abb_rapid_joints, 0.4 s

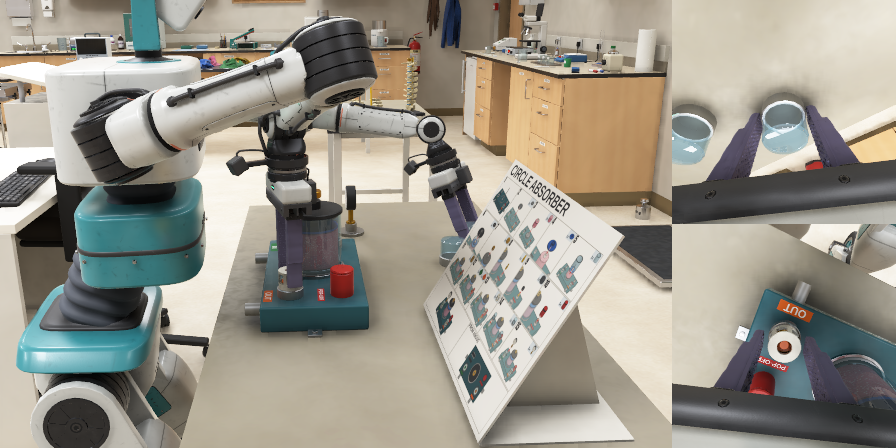R joints 112 23 -111 131 -81 68 -87, 280 -69 85, 0 0 -100, -17 99 0, 53. L joints 79 28 -85 43 93 -61 -23, 705 250 21, 33 -23 -92, 58 81 0, 59. Torso joints 324. Base. Camera 214 -1178 506, 12 95 -29, 99 -13 -1
T_ROB_R: MoveAbsJ [112.0,23.1,-110.5,131.3,-81.4,68.4,-86.7], vmax, fine, tool0;
T_ROB_R: g_MoveTo 52.6;
T_ROB_L: MoveAbsJ [79.3,28.1,-85.3,43.3,92.9,-60.7,-23.2], vmax, fine, tool0;
T_ROB_L: g_MoveTo 58.6;
Set_torso [324.2];
Set_base [0.0,0.0,0.0];

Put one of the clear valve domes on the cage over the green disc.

T_ROB_R: MoveAbsJ [120.2,25.7,-101.8,123.7,-62.0,77.0,-86.4], vmax, fine, tool0;
T_ROB_R: g_MoveTo 68.6;
T_ROB_L: MoveAbsJ [79.2,28.1,-85.3,43.2,92.9,-60.6,-23.2], vmax, fine, tool0;
T_ROB_L: g_MoveTo 46.6;
Set_base [-0.1,0.0,0.0];
